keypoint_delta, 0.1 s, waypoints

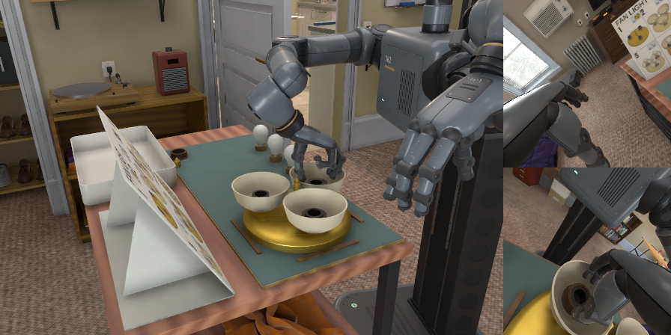R 136 421 888, 7 100 -1, 98 -6 21, 52, tips 17 12 124, 27 81 125, 6 81 125, -13 40 66. L 217 241 474, 0 100 0, 88 -1 48, 96, tips 17 13 122, 29 -106 123, 6 -107 125, -18 -107 121. Camera 518, -1 41 91, 100 3 0

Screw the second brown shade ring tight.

R502503497510499483481502529t500500500i500500500m500500500r500500500 L500499500500501500500501500
